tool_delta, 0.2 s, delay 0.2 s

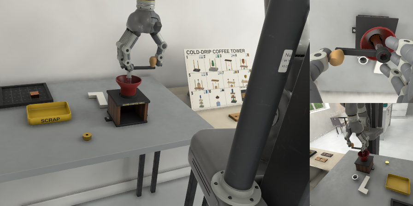R -21 275 907, 0 100 0, -90 0 -43, 110, tips 0 -68 175, 30 51 178, 0 65 178, -30 51 178. Camera 491, 4 43 90, 100 -9 0

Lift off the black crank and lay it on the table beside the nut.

R501499484500500500485t500504501i500502500m500491501r500502500
